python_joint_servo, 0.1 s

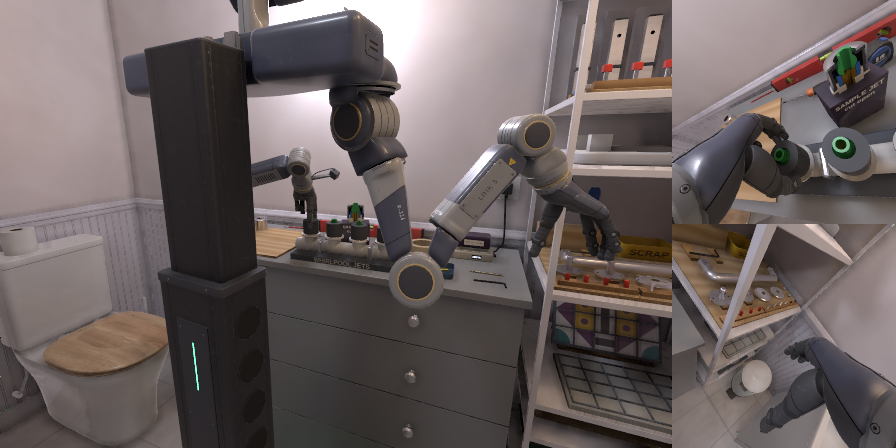R joints 103 29 -30 118 22 -105 1, 210 -566 188, 0 1 -100, 50 -87 -1, 96, tips 15 -12 123, 21 106 124, 4 106 125, -13 107 122, -28 104 102. L joints 40 52 -93 119 16 -109 91, 418 133 122, 1 -1 -100, -89 -46 0, 58, tips 15 -10 124, 23 -83 126, 6 -84 126, -10 -40 66, -21 -39 60. Torso joints 681. Base. Camera -524 -485 388, 85 47 -24, 48 -88 -1
right.servo_j([1.800, 0.500, -0.522, 2.067, 0.380, -1.831, 0.021])
right.gripper.move(0.096)
right.move_thumb(0.015, -0.012, 0.123)
right.move_index(0.021, 0.106, 0.124)
right.move_middle(0.004, 0.106, 0.125)
right.move_ring(-0.013, 0.107, 0.122)
right.move_little(-0.028, 0.104, 0.102)
left.servo_j([0.701, 0.913, -1.622, 2.081, 0.282, -1.902, 1.592])
left.gripper.move(0.058)
left.move_thumb(0.015, -0.010, 0.124)
left.move_index(0.023, -0.083, 0.126)
left.move_middle(0.006, -0.084, 0.126)
left.move_ring(-0.010, -0.040, 0.066)
left.move_little(-0.021, -0.039, 0.060)
torso.move(0.681)
base.move(0.000, 0.000, 0.000)

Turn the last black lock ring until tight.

right.servo_j([1.801, 0.500, -0.521, 2.067, 0.381, -1.832, 0.020])
left.servo_j([0.667, 0.903, -1.601, 2.062, 0.280, -1.948, 1.620])
left.gripper.move(0.059)
left.move_index(0.023, -0.084, 0.126)
left.move_ring(-0.010, -0.040, 0.065)
